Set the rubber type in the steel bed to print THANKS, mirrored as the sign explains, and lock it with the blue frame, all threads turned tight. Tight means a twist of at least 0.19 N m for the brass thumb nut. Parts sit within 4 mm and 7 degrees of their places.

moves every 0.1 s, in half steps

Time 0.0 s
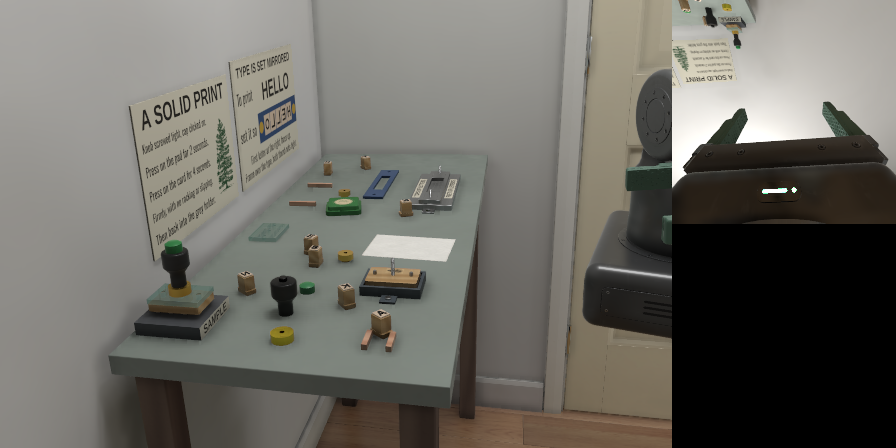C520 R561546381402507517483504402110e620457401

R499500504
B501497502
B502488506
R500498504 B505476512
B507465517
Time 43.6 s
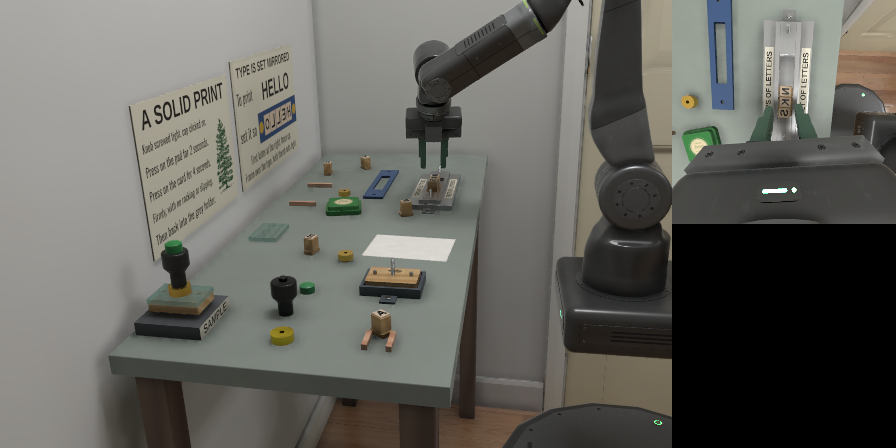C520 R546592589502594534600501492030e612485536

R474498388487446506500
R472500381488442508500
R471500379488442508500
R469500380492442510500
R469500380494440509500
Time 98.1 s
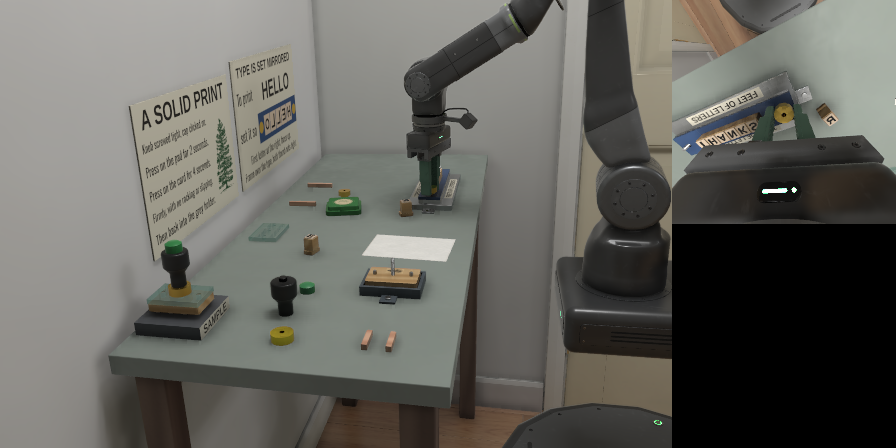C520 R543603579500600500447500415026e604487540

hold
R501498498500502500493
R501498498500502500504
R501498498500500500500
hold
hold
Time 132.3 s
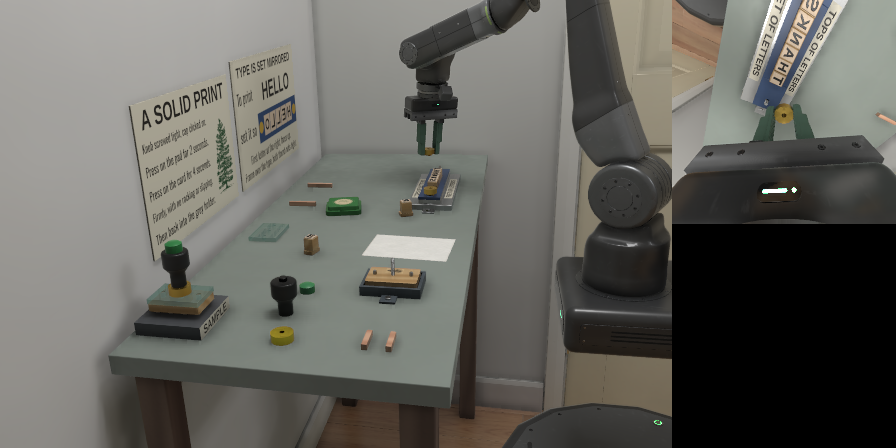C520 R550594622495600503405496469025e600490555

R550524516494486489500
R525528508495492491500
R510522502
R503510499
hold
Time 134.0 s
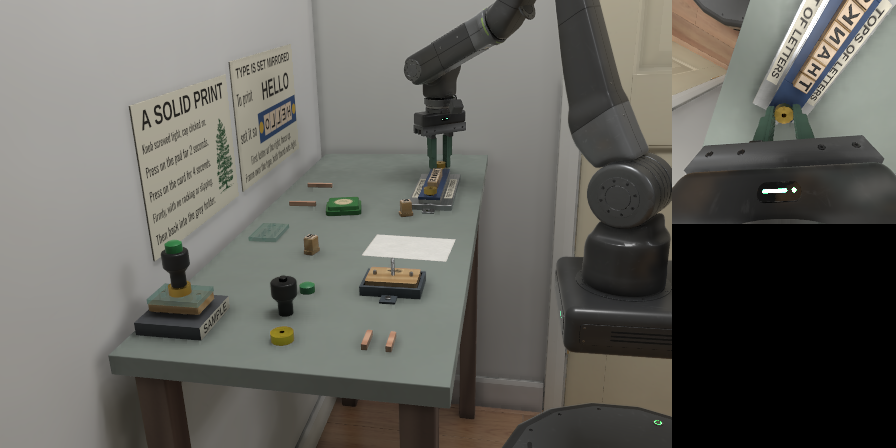C520 R555603624500600500407500464025e597492560

R500500500
hold
hold
R500500500502508501500
R500500500502520501500
R500500500500546500500
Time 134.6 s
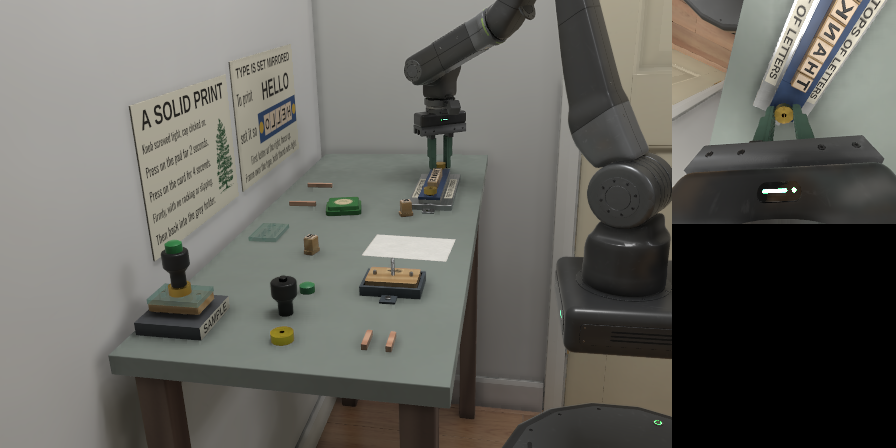C520 R555603624500600500403500475025e597492560

R500500500500574500500
R500500500500592500500
R500500500500602500500
R500500500500606500500
R500500500500606500500
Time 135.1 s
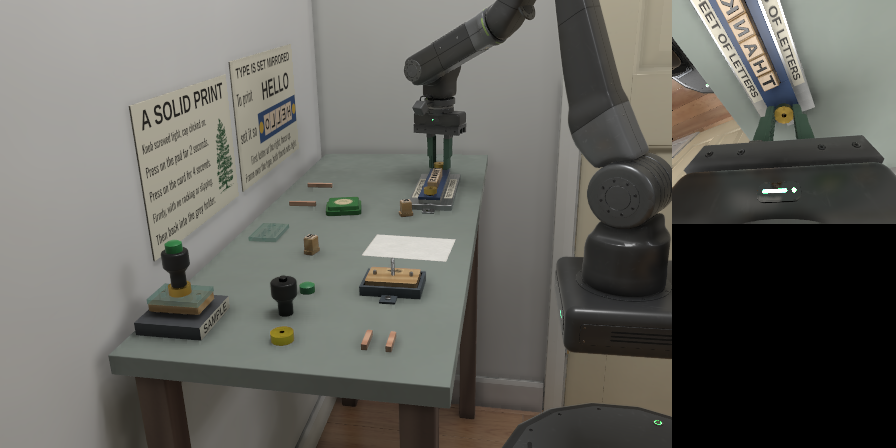C520 R555603624500600500421500562025e597492560

R501502498500606500500
R501502498500606500500
R501500498500606500500
R501500498500606500500
R501500498500604500500
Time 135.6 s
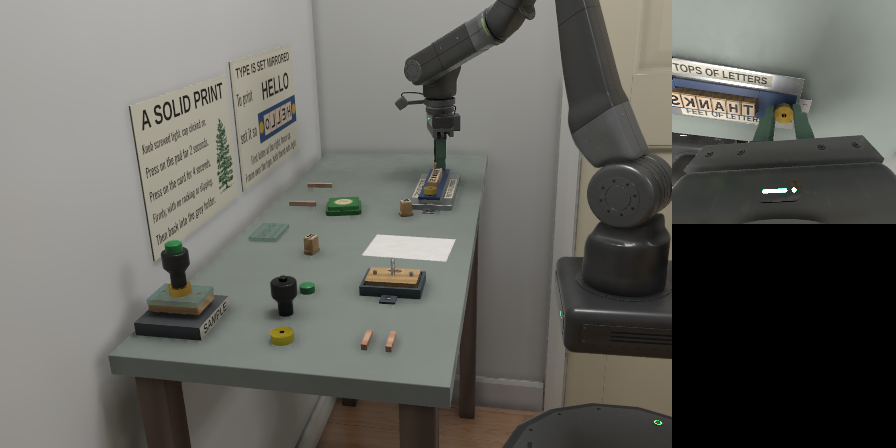C520 R555603624500600500501500600025e597492560

R501500498500604500500
R501502498500606500500
R501502498500604500500
R501500498500604500500
R501500498500606500500
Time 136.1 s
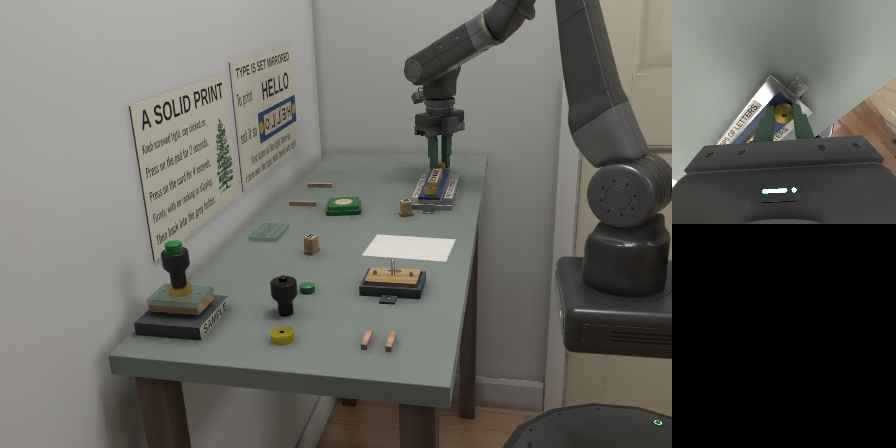C520 R555603624500600500585500553025e597492560

R501500498500606500500
R501500498500604500500
R499502497500604500500
R499502497500604500500
R499500497500606500500
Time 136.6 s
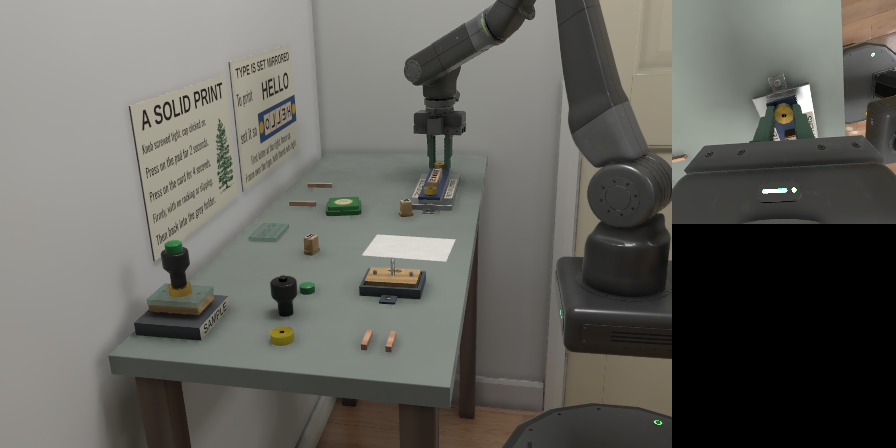C520 R555603624500600500586500448025e597492560

R499500497500606500500
R499500497500604500500
R499500497500604500500
R499502497500606500500
R499502497500604500500
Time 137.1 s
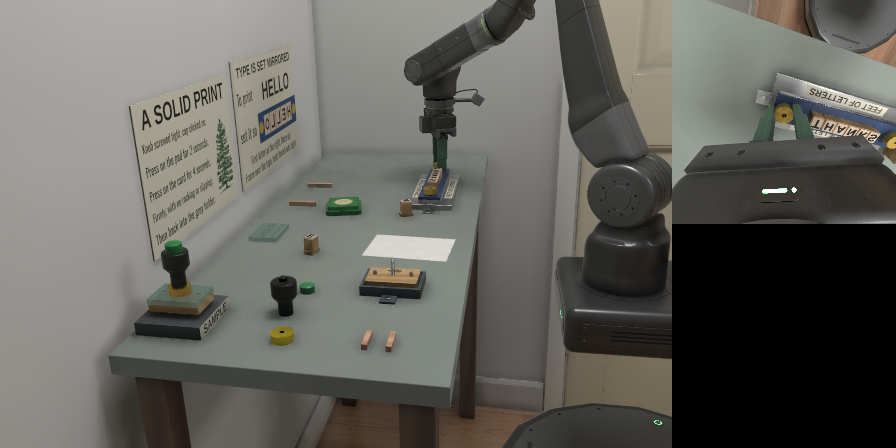C520 R555603624500600500502500400025e597492560

R499500497500596500500
R498502499500584500510
R498502499500558500500
R498502499502530501500
R498502499502512501500
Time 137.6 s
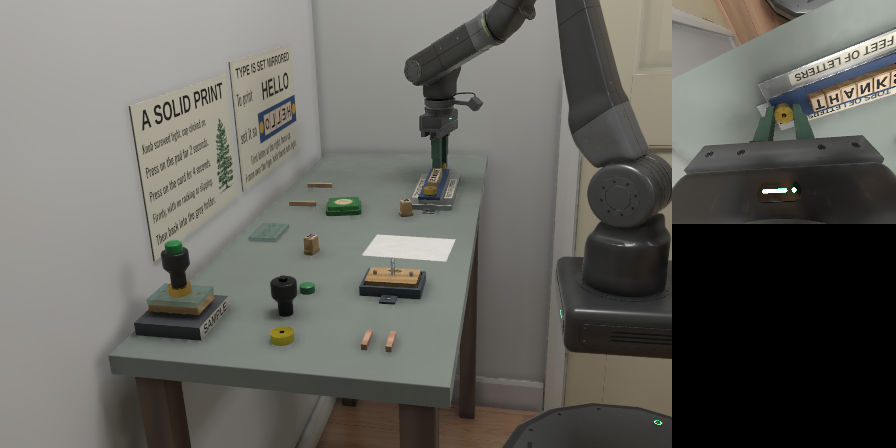C520 R555603624500600500448500414034e597492560

R498502499500502500500
R501498498
hold
hold
hold
R501500498500492500500
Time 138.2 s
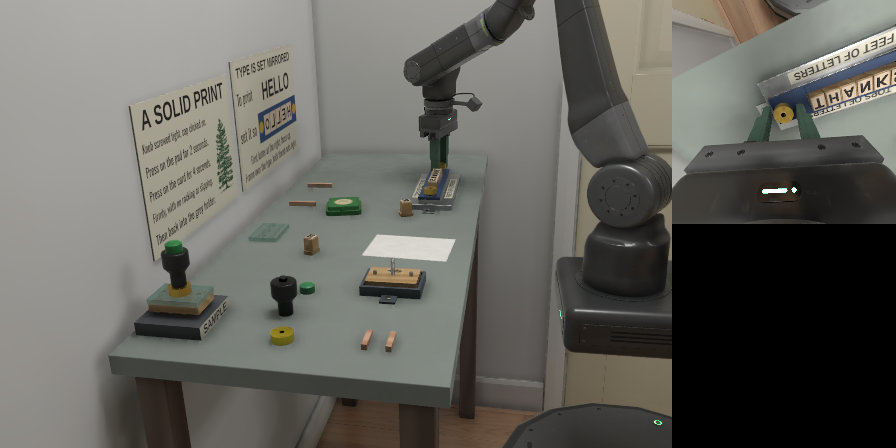C520 R555603624500600500448500415035e597492560

R501500498500482500500
R501498498500456500500
R501498498500430500500
R501498498500414500500
R501498498500404500500
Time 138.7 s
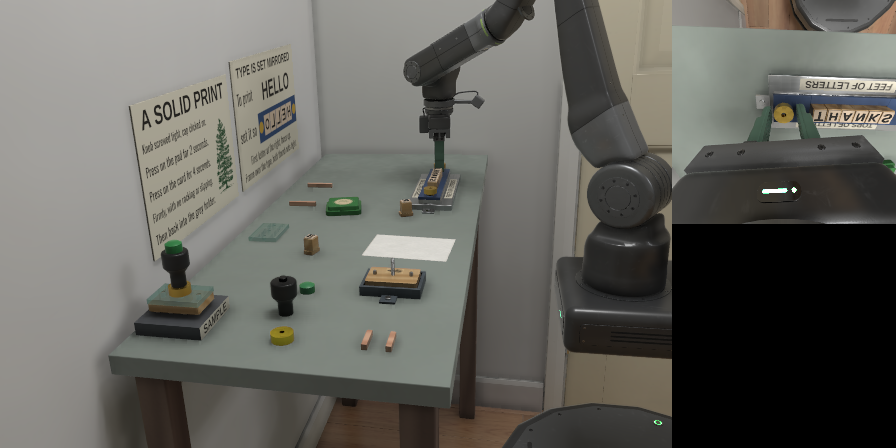C520 R555603624500600500496500400035e597492560

R501498498500398500500
R501498498500398500500
R501500498500398500500
R503500499500398500500
R503498499500398500500
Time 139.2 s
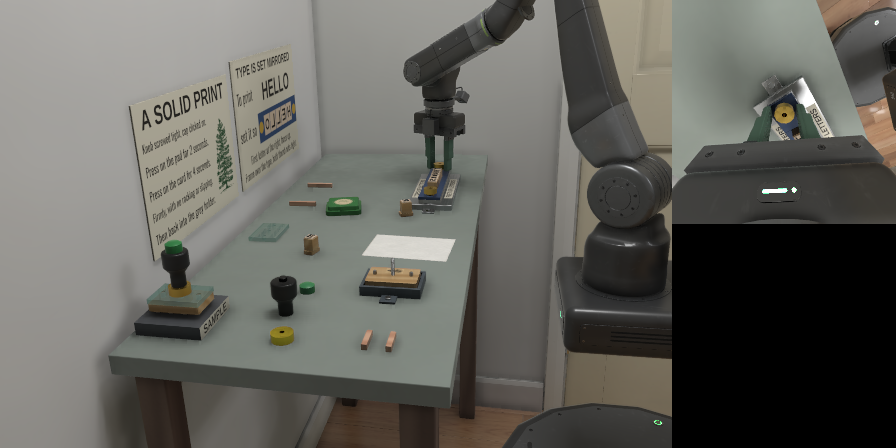C520 R555604624500600500581500441035e597492560

R501498498500398500500
R501498498500398500500
R501498498500398500500
R501498498500398500500
R501500498500398500500
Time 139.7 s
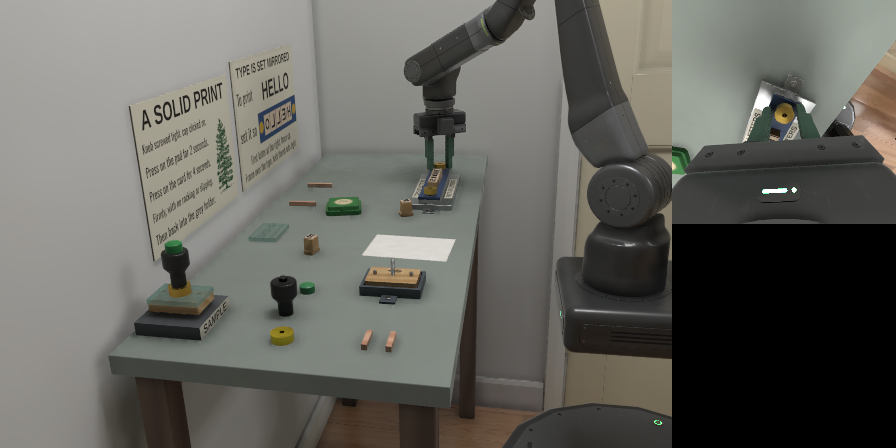C520 R555603624500600500597500524035e597492560

R501500498500398500500
R501498498500398500500
R503498499500400500500
R503498499500400500500
R501498498500398500500
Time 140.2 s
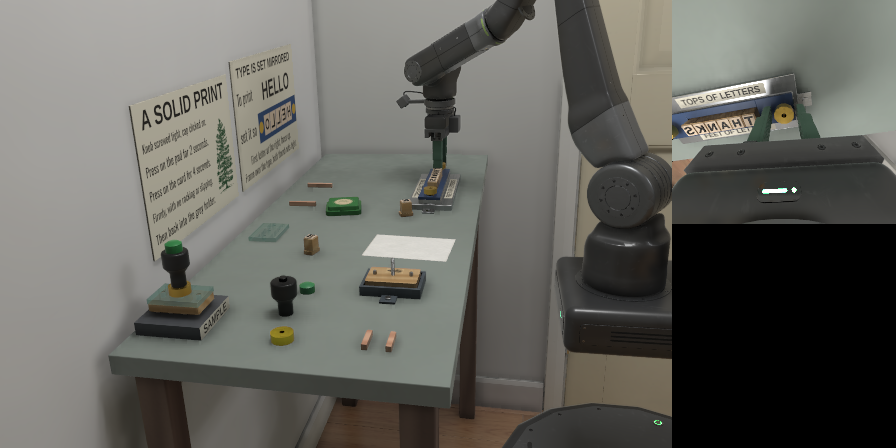C520 R555603624500600500525500597035e597492560

R501498498502398501500
R501500498502398501500
R501498498500398500500
R501498498500398500500
R501498498500398500500
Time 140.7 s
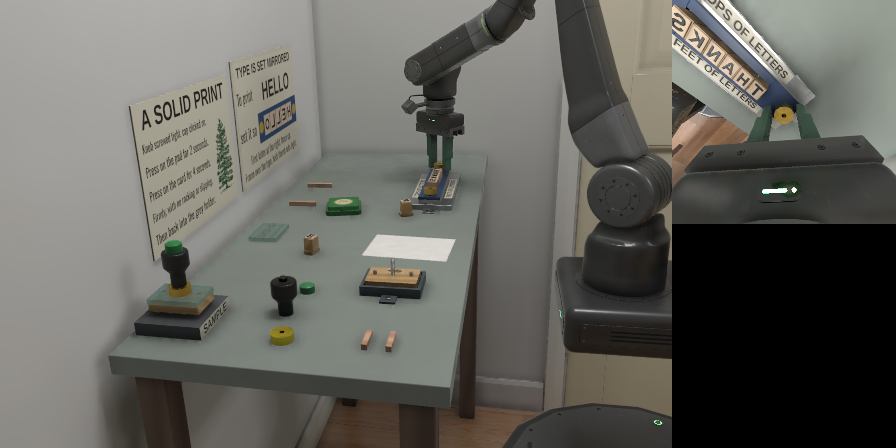C520 R555603624500600500433500575035e597492560

R501498498500398500500
R500500500502398501500
R500500500502398501500
R501498498500400500500
R501498498500408500500
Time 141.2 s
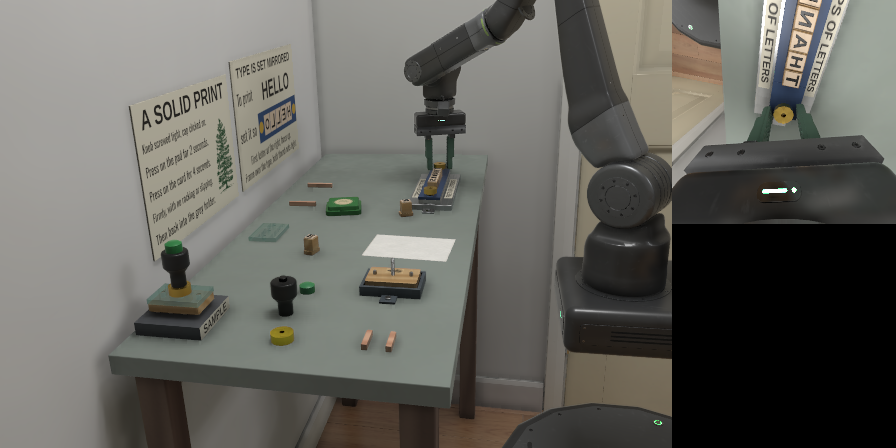C520 R555603624500600500400500496035e597492560

R503498499500420500486
R503498499500446500500
R501498498502472501500
R501498498502488501500
hold
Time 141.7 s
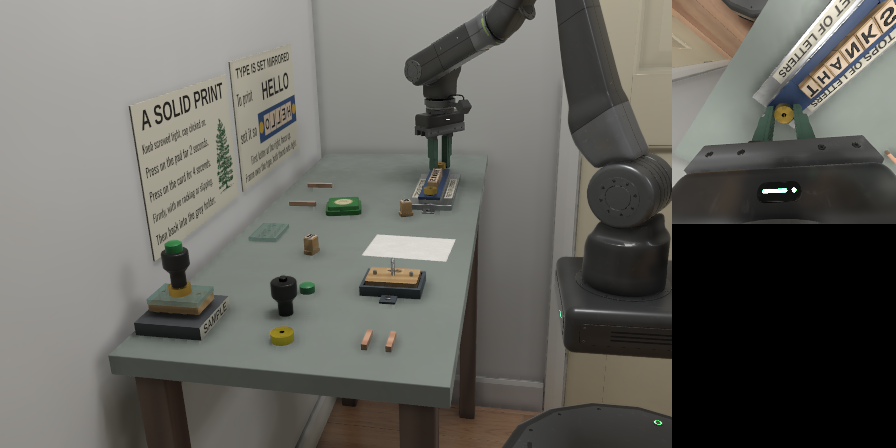C520 R555603624500600500416500446026e597492560

hold
R501498498500502500493
R501498498500502500504
R501498498500500500500
hold
hold
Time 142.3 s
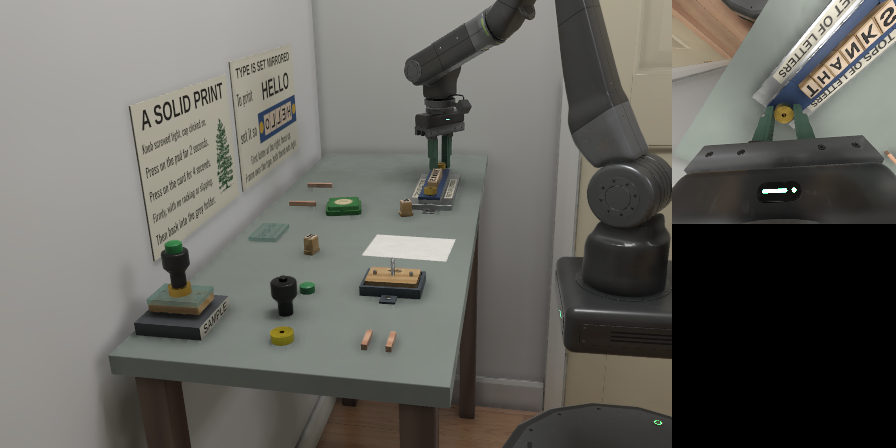C520 R555603624500600500416500446026e597492560

R501498498500508500500
R501498498500518500500
R501500498500544500500
R501500498500570500500
R501500498500588500500
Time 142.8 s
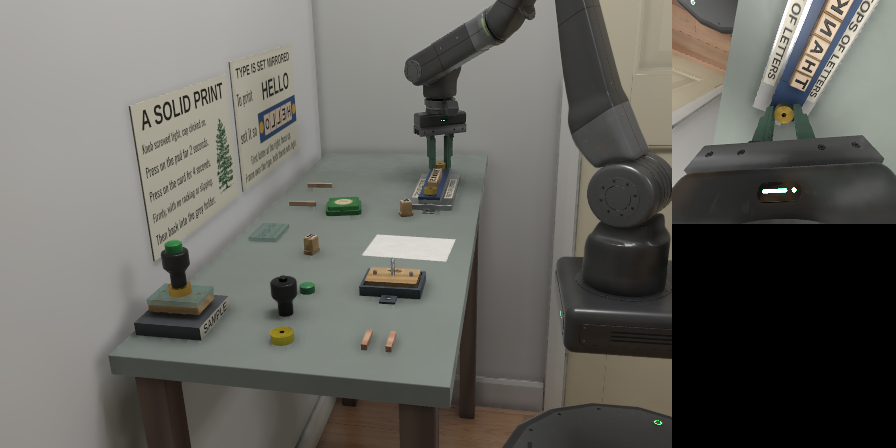C520 R555603624500600500401500484026e597492560

R501500498500596500500
R501500498500600500500
R501500498500602500500
R501500498500602500500
R501500498500602500500
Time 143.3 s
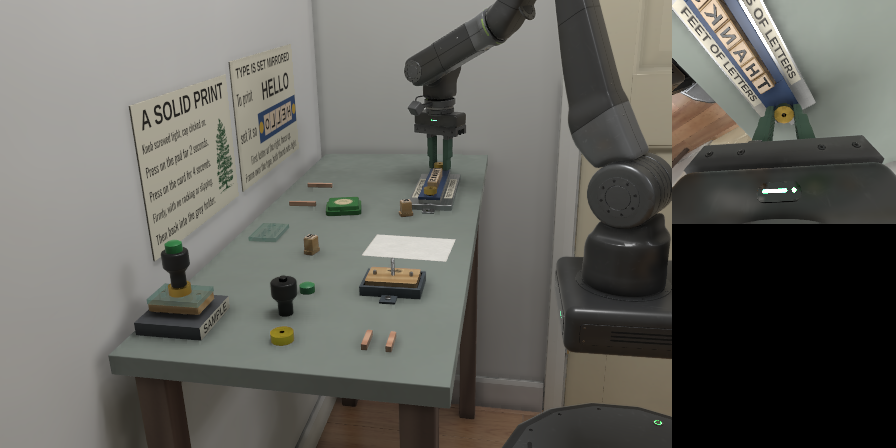C520 R555603624500600500431500572026e597492560

R501500498500602500500
R501500498500602500500
R501500498499602502500
R499500497499602502500
R499500497500602500500
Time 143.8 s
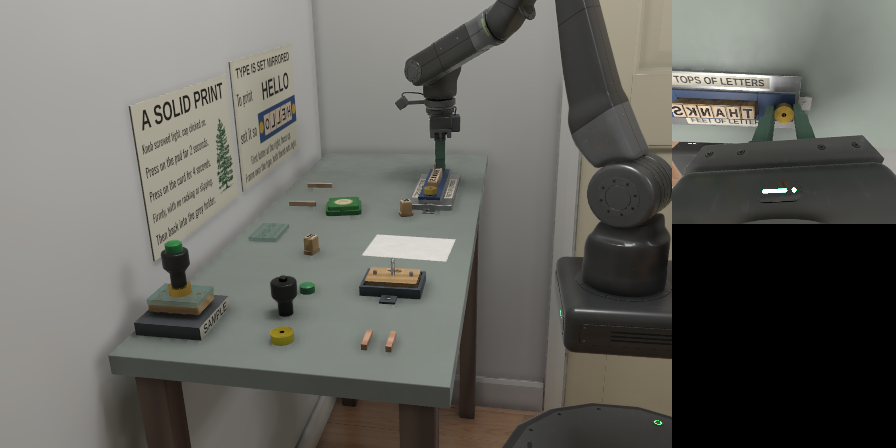C520 R555603624500600500521500598026e597492560

R501500498500602500500
R501500498500602500500
R501500498500602500500
R501500498500602500500
R500500500500602500500
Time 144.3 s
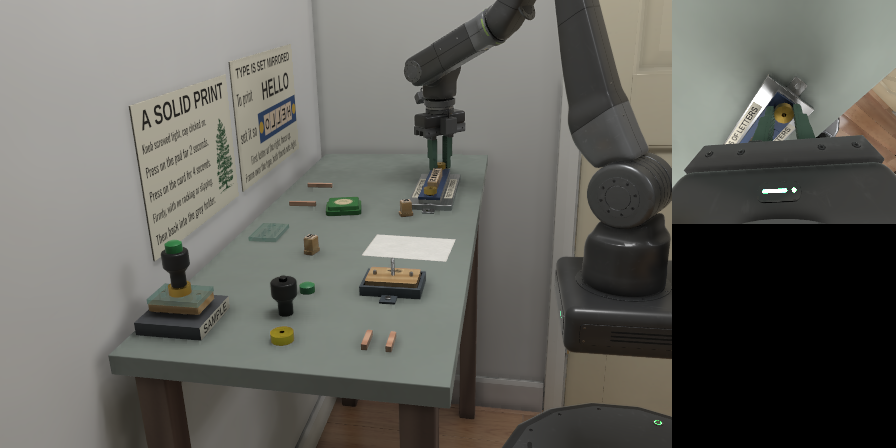C520 R555603624500600500593500537026e597492560

R500500500500602500500
R500500500500602500500
R500500500500602500500
R500500500500602500500
R500500500500602500500
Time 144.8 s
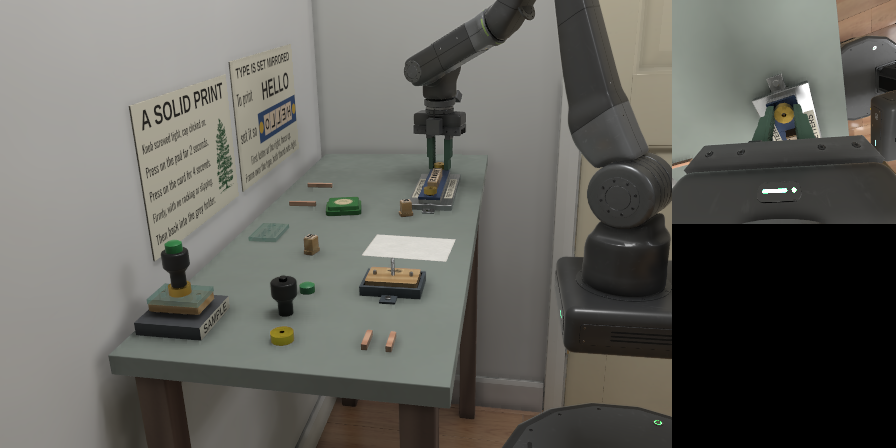C520 R555603624500600500582500443026e597492560

R500500500500602500500
R501500498500602500500
R501500498500602500500
R501500498500602500500
R501500498500600500500
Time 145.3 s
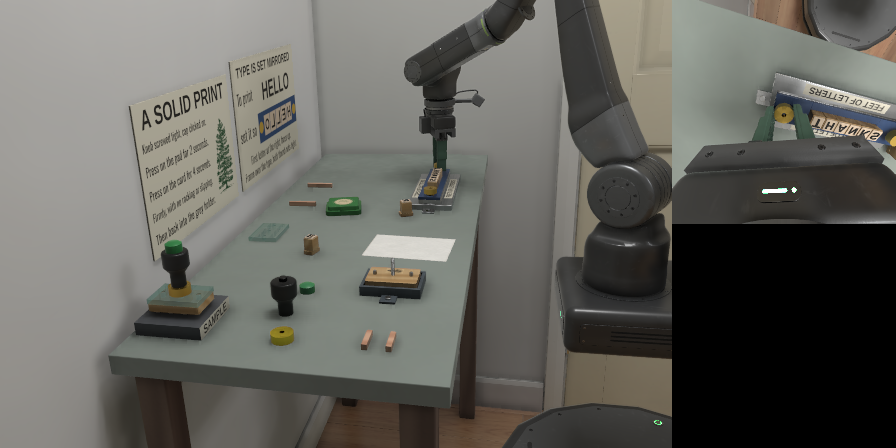C520 R555603624500600500499500400026e597492560

R501500498500592500500
R501500498500580500510
R501500498500554500508
R501500498500528500500
hold
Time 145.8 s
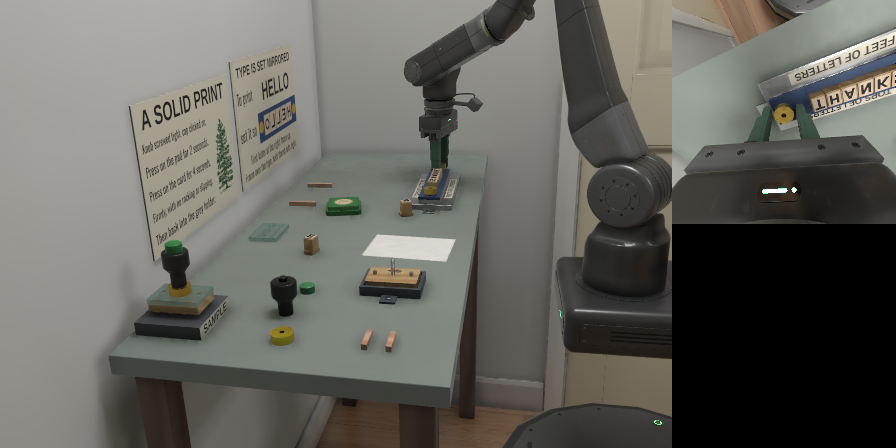C520 R555604624500600500449500414034e597492560

R501498498500502500500
hold
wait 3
R501498498500492500500
R501498498500482500500
R501498498502456501500
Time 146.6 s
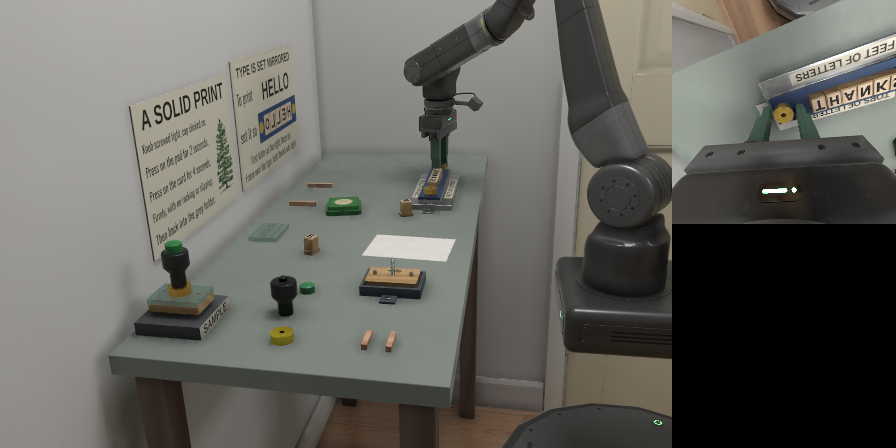C520 R555603624500600500454500411034e597492560

R501498498502430501500
R501500498500414500500
R501500498500404500500
R503498499500398500500
R503498499500398500500
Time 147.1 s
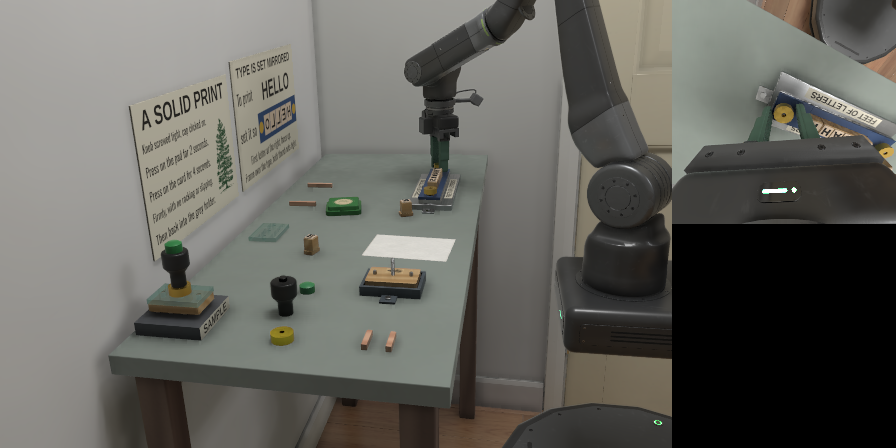C520 R555604624500600500525500403034e597492560

R500498500500398500500
R501498498500398500500
R501500498500398500500
R501500498500398500500
R501498498500398500500
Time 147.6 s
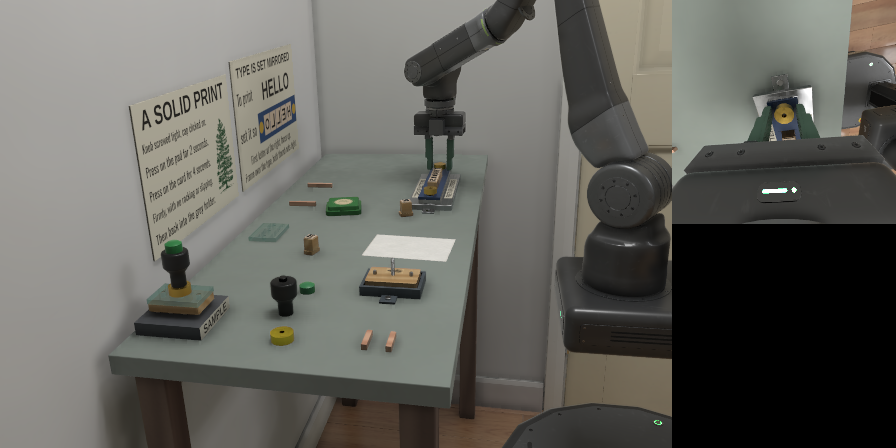C520 R555604624500600500597500476034e597492560

R501498498500398500500
R501498498500398500500
R501500498500400500500
R501498498502400501500
R501498498502398501500
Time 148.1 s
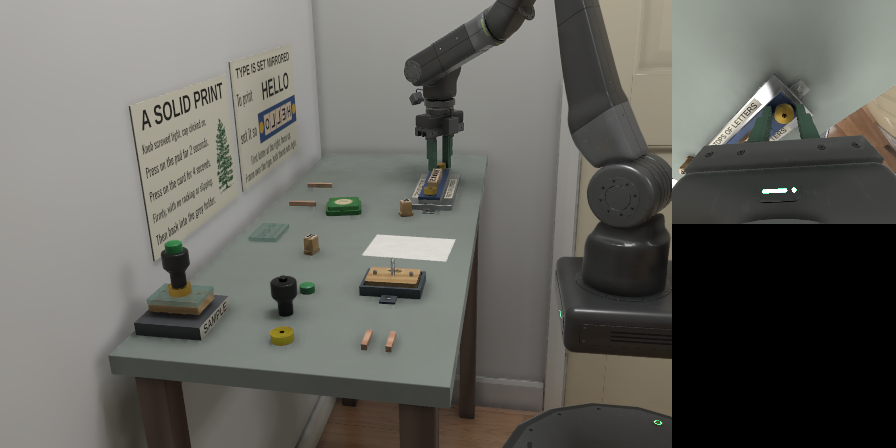C520 R555603624500600500575500567034e597492560

R501498498501398498500
R501500498501398498500
R501500498500398500500
R503498499500398500500
R503498499500398500500
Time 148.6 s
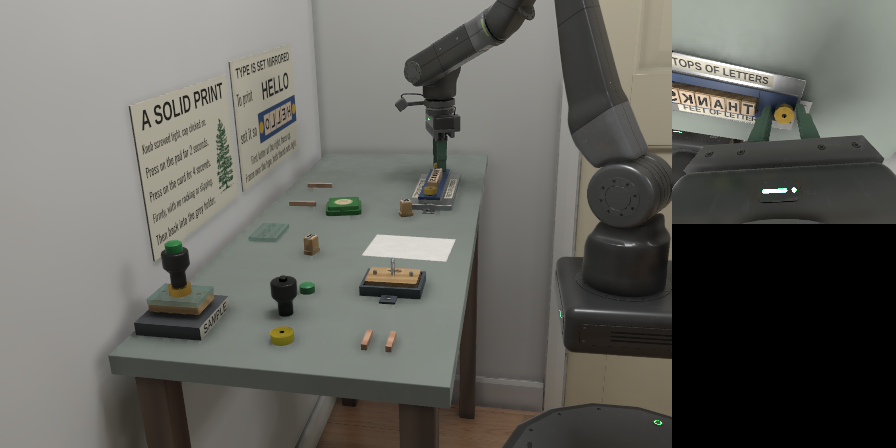C520 R555604624500600500486500599034e597492560

R501498498500398500500
R501498498500398500500
R501500498500398500500
R501500498500398500500
R501498498502398501500
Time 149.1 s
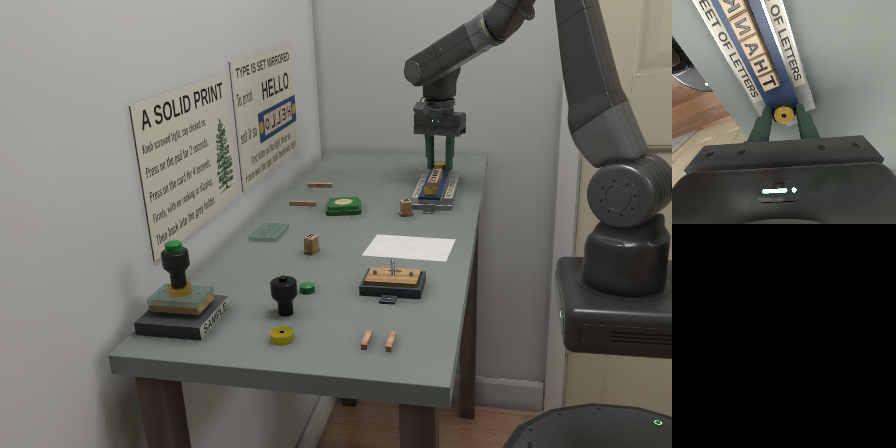C520 R555604624500600500410500543034e597492561

R501498498502400501500
R501498498500400500500
R500498500500408500500
R500498500500420500487
R501500498500446500500
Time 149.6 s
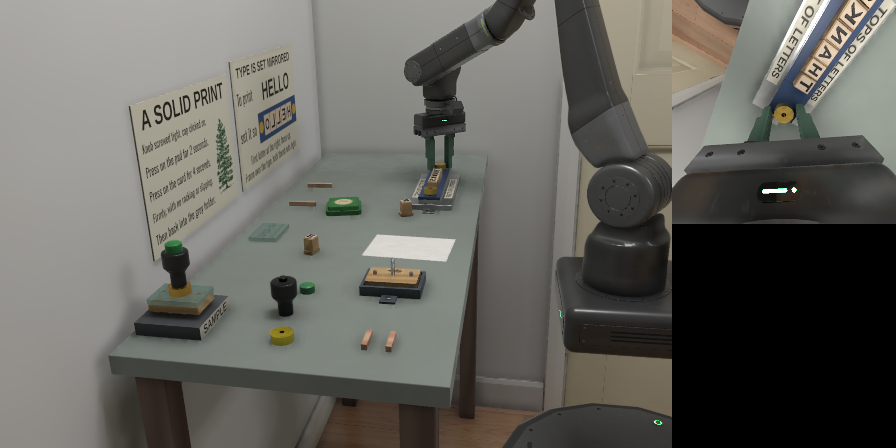C520 R555603624500600500410500457034e597492560

R501500498500472500500
R501498498500488500500
R501498498
hold
R501498498500502500493
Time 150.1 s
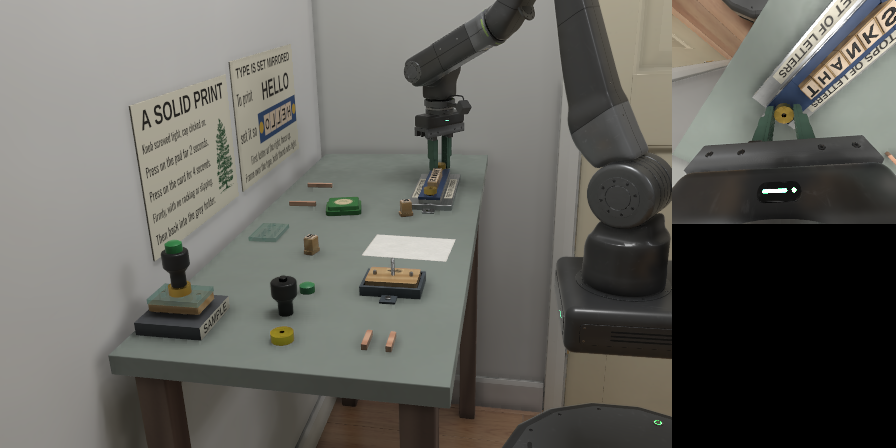C520 R555604624500600500416500445026e597492560

R501498498500500500504
hold
hold
R501498498500508500500
R501498498500520500500
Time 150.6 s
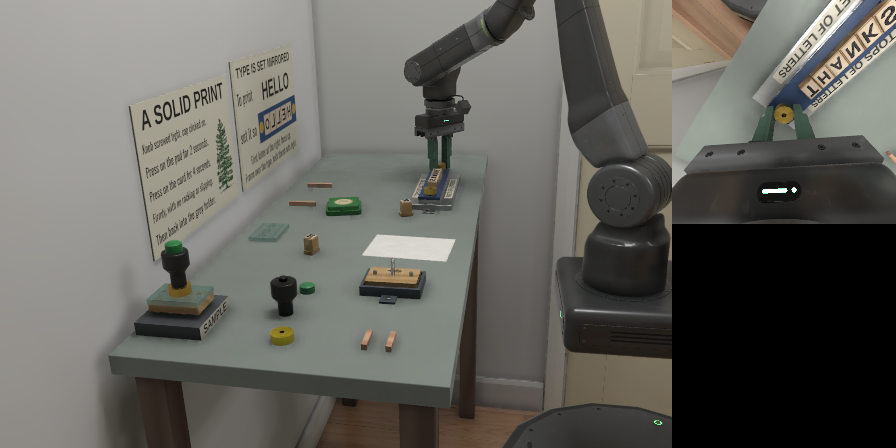C520 R555604624500600500415500447026e597492560

R501498498500544500500
R501498498500570500500
R501498498500588500500
R501498498500596500500
R501498498500600500500
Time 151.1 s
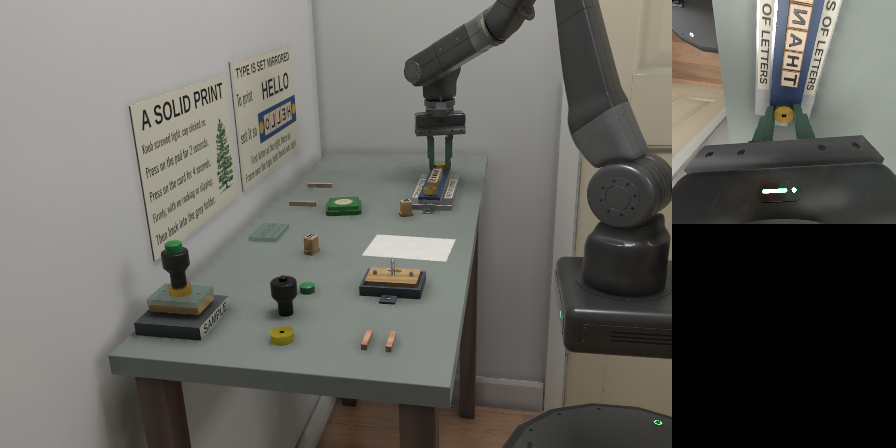C520 R555604624500600500401500512026e597492561

R501498498500602500500
R501498498500602500500
R501498498500602500500
R501498498500602500500
R501498498500602500500
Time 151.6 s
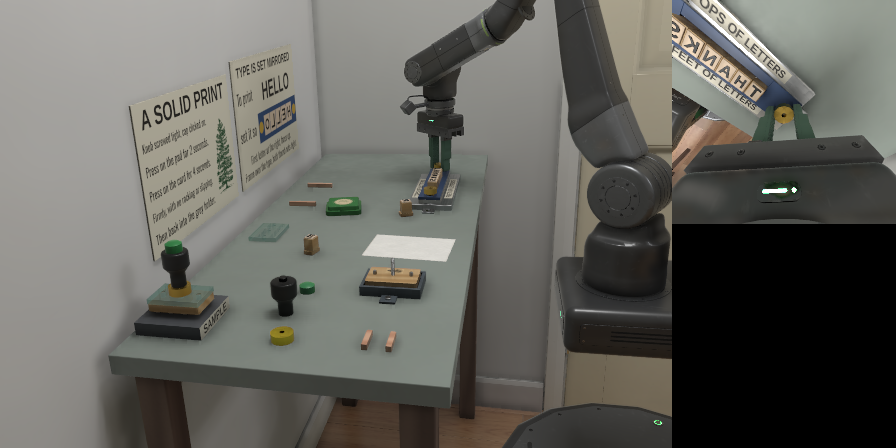C520 R555604624500600500455500589026e597492560

R499498497500602500500
R499498497500602500500
R499498497500602500500
R501498498500602500500
R501498498500602500500
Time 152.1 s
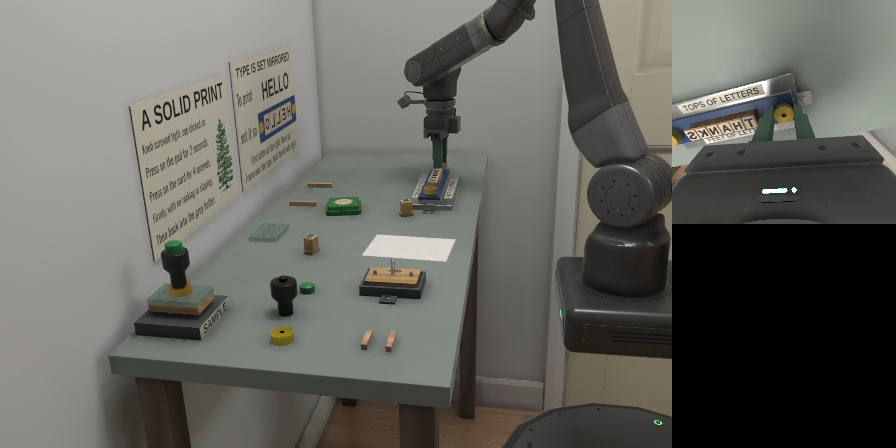C520 R555604624500600500540500592026e597492560

R501498498500602500500
R501498498500602500500
R501498498500602500500
R501498498500602500500
R501498498500602500500
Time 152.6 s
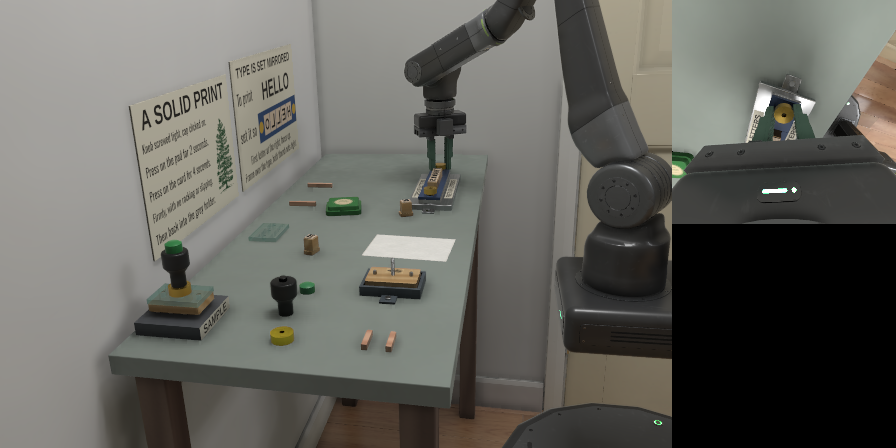C520 R555604624500600500600500508026e597492560

R501498498500602500500
R500498500500602500500
R500498500500602500500
R500498500500600500500
R501498498500600500500
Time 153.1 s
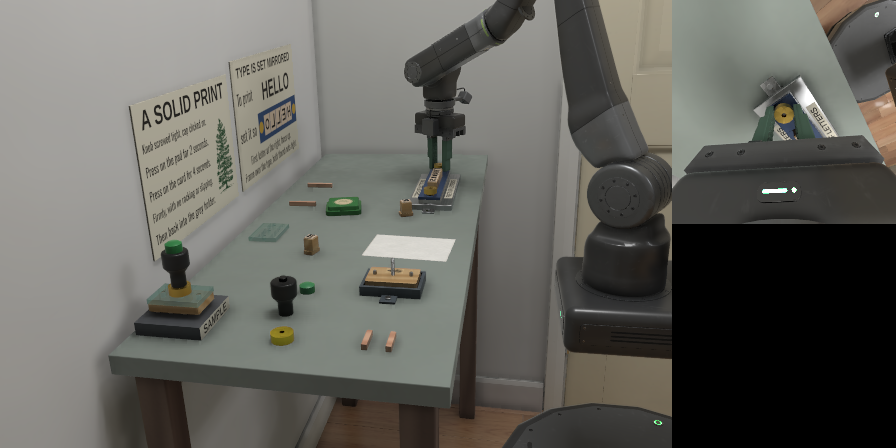C520 R555604624500600500563500422026e597492560

R501498498500602500500
R501498498500602500500
R501498498500600500500
R501498498500594500500
R501498498500580500510
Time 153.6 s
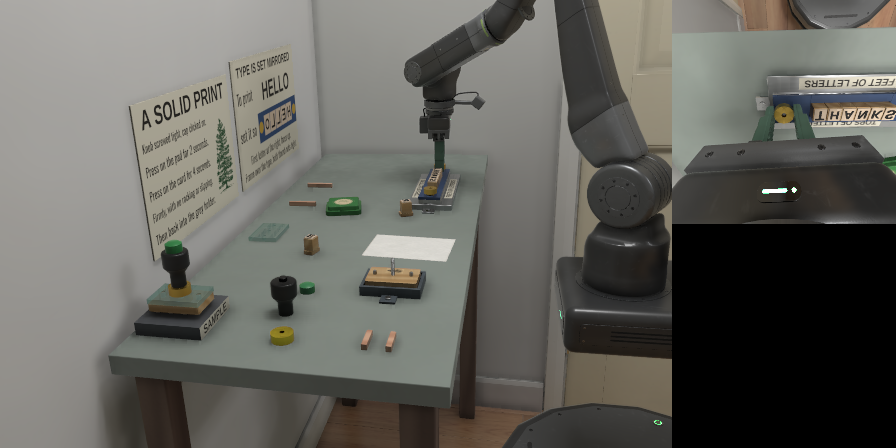C520 R555604624500600500473500404026e597492560

R501498498500554500508
R501498498500528500500
R501498498500512500500
hold
hold
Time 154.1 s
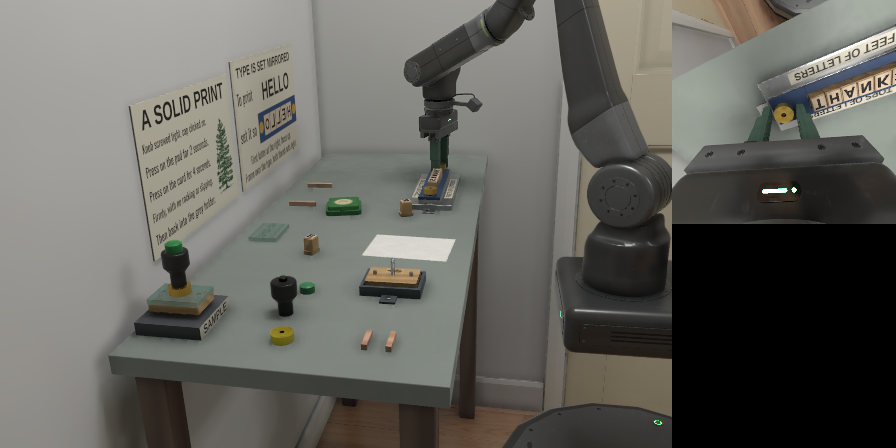C520 R555604624500600500448500415034e597492561

hold
hold
hold
R501498498500492500500
R501498498500480500500
R501500498500456500500
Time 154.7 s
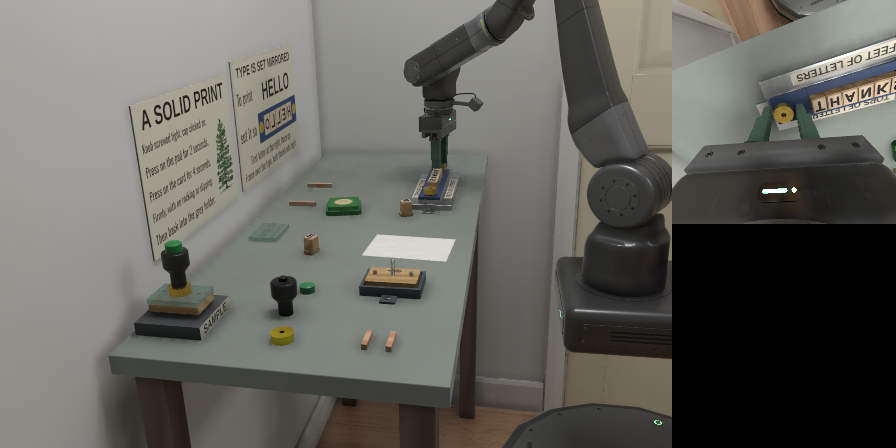C520 R555604624500600500458500409034e597492561

R501500498500430500500
R501498498500412500500
R501498498500404500500
R501498498500400500500
R501500498500398500500
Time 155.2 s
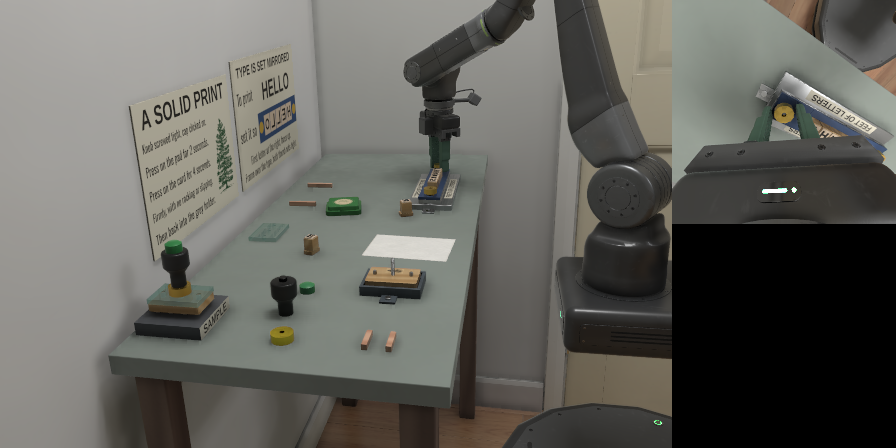C520 R555604624500600500543500410034e597492560

R501498498500398500500
R503498499500398500500
R503498499500398500500
R501500498500398500500
R501500498500398500500
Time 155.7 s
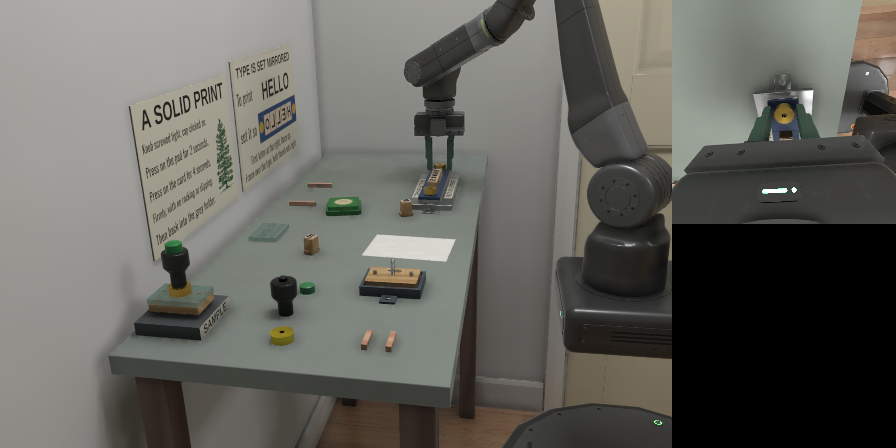C520 R555604624500600500599500486034e597492560

R501498498500398500500
R501498498500398500500
R501498498500398500500
R501498498500398500500
R501498498500398500500
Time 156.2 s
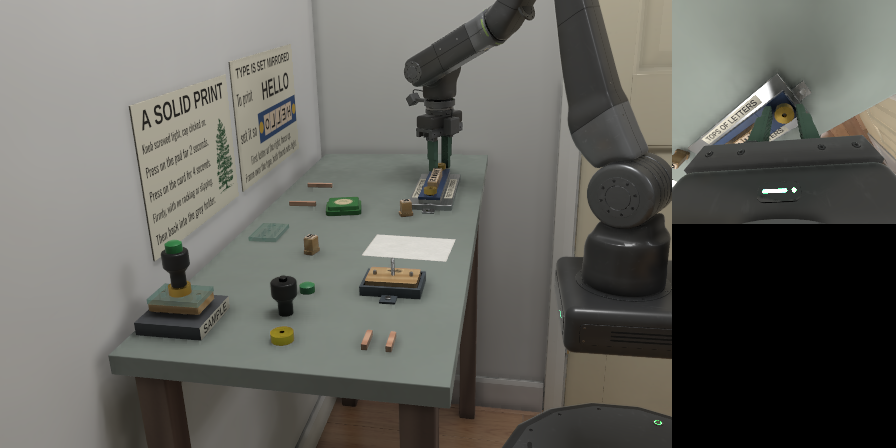C520 R555604624500600500567500574034e597492560

R501500498500398500500
R501500498500400500500
R501498498500400500500
R501498498500398500500
R503498499502398501500
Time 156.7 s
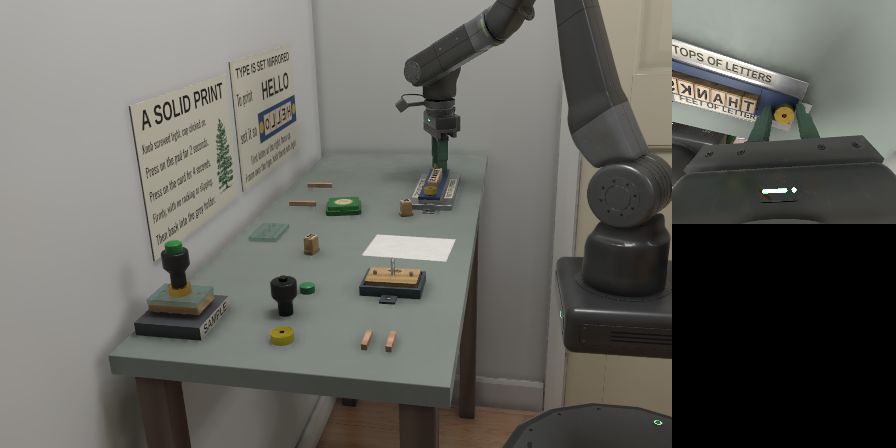C520 R555604624500600500486500599034e597492561

R503498499502398501500
R501498498500398500500
R501500498500398500500
R501500498500398500500
R501498498500398500500
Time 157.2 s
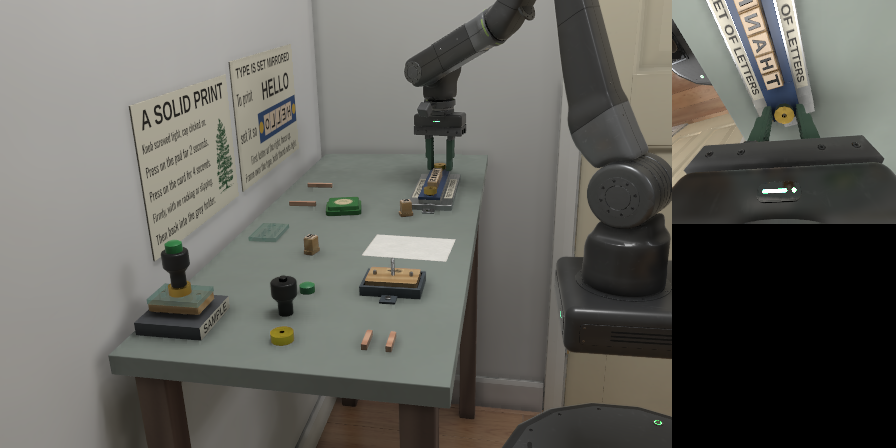C520 R555604624500600500410500543034e597492561

R500498500502398501500
R500498500502400501500
R501498498500408500500
R501500498500420500487
R501500498500446500500
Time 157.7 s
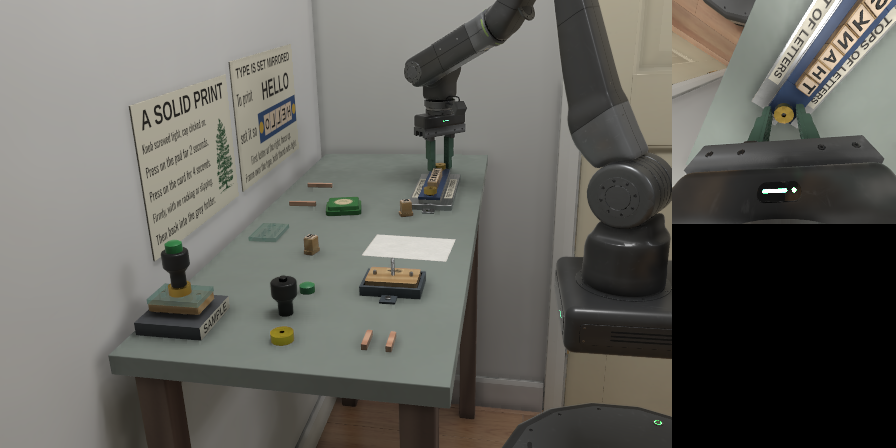C520 R555604624500600500412500452034e597492561

R501498498500472500500
R501498498500488500500
hold
hold
R501498498500502500495
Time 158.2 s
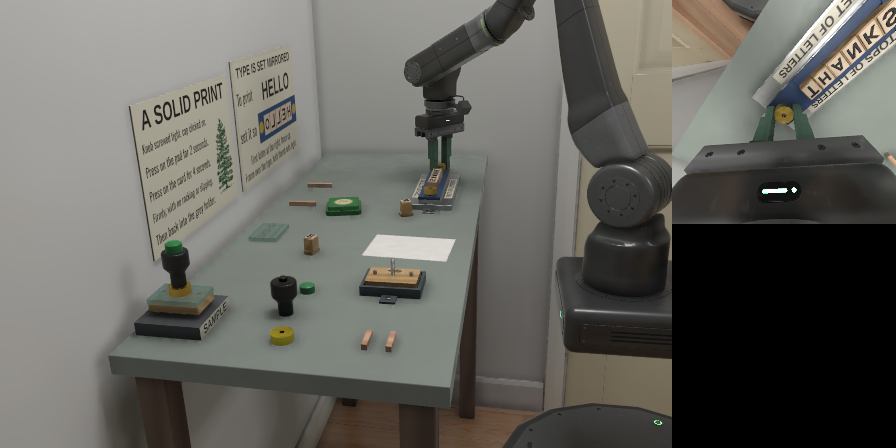C520 R555604624500600500416500445025e597492561

hold
hold
R501498498500506500500
R501498498500518500500
R501498498500544500500
